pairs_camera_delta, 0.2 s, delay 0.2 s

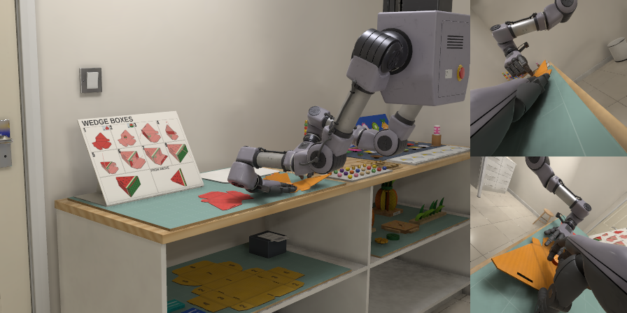R 254 81 2305, -8 100 6, -57 1 -82, 34, tips 15 13 111, 24 79 112, 5 44 74, -11 40 66, -27 37 59. L 148 178 2172, 28 86 42, -61 50 -61, 29, tips 56 -104 74, 30 -143 98, 5 -153 102, -20 -144 98, -44 -122 85. Base. Camera 1297, 0 -99 -17

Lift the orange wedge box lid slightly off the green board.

R: position x=-2 y=-5 z=-3 rotation rx=-0.1 ry=+0.0 rz=+0.0 grip=-2 thumb thumb_x=+1 thumb_y=+2 thumb_z=-1 index index_x=+0 index_y=+0 index_z=+0 middle middle_x=+0 middle_y=+0 middle_z=+0 ring ring_x=+0 ring_y=+0 ring_z=+0 little little_x=+0 little_y=+0 little_z=+0 | L: position x=+0 y=+9 z=-3 rotation rx=-2.8 ry=-0.6 rz=+1.0 grip=-15 thumb thumb_x=+0 thumb_y=+0 thumb_z=+0 index index_x=+0 index_y=+1 index_z=+1 middle middle_x=+0 middle_y=+11 middle_z=+10 ring ring_x=+1 ring_y=+8 ring_z=+8 little little_x=+0 little_y=-1 little_z=-1 | base forward=+0 left=+0 turn_left=+0.0
